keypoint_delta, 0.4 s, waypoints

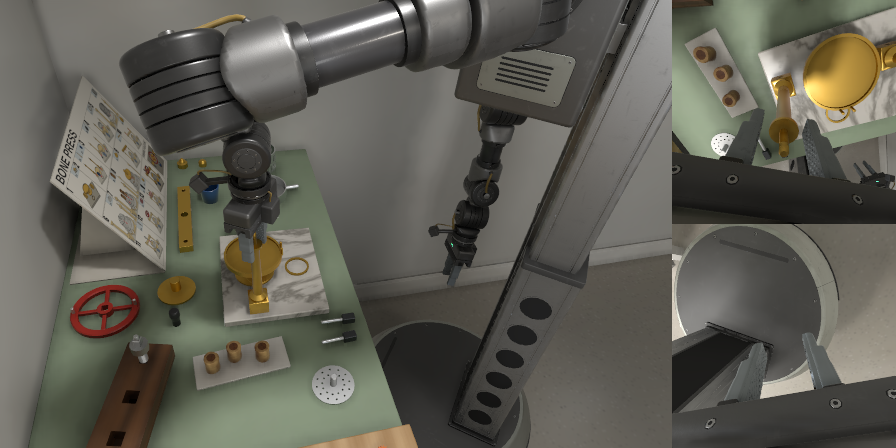R 391 1049 978, -13 97 -20, -6 19 98, 40. L -110 624 636, 0 100 0, 30 0 95, 42. Base. Camera 1572, 4 66 75, 100 -6 0

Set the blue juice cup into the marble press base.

R500500500 L500478500500501500500501500 B500500500
